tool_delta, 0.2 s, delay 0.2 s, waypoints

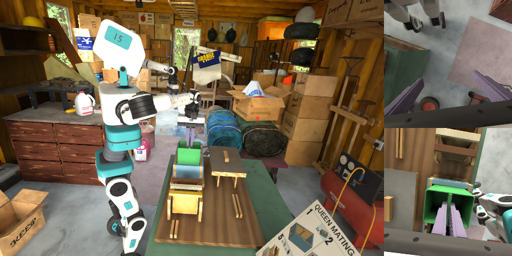R 11 472 918, -1 100 1, -100 -1 3, 7. L -129 423 1495, 0 100 0, -44 0 90, 128. Base. Camera 689, 2 37 93, 100 -5 0

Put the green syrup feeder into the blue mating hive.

R500500555501500501493 L500501501 B500500500
